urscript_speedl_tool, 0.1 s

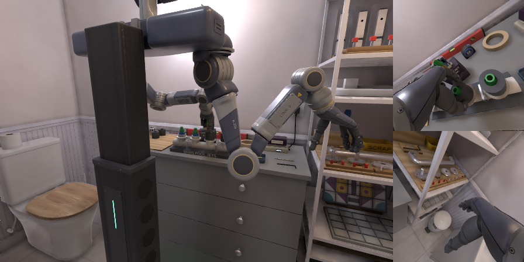R 425 201 603, -1 100 0, 100 1 2, 96, tips 15 -12 123, 21 106 124, 4 106 125, -13 107 122, -28 104 102. L 73 267 1056, 0 100 0, -17 0 -99, 51, tips 15 -13 125, 24 -79 126, 6 -80 126, -10 -40 66, -21 -39 60. Base. Camera 388, 0 24 97, 100 1 0

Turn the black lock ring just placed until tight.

speedl(in_tool([0.000, 0.000, 0.000, 0.00, 0.00, 0.00]), a=5) # right
rq_move(0) # right
set_thumb([0.000, 0.000, 0.000]) # right
set_index([0.000, 0.000, 0.000]) # right
set_middle([0.000, 0.000, 0.000]) # right
set_ring([0.000, 0.000, 0.000]) # right
set_little([0.000, 0.000, 0.000]) # right
speedl(in_tool([0.000, 0.000, 0.000, 0.00, 0.00, 0.00]), a=5) # left
rq_move(132) # left
set_thumb([0.001, 0.028, 0.001]) # left
set_index([0.000, 0.023, 0.000]) # left
set_middle([0.000, 0.020, 0.000]) # left
set_ring([0.000, 0.000, 0.000]) # left
set_little([0.000, 0.000, 0.000]) # left
set_base([0.000, 0.000, 0.00])
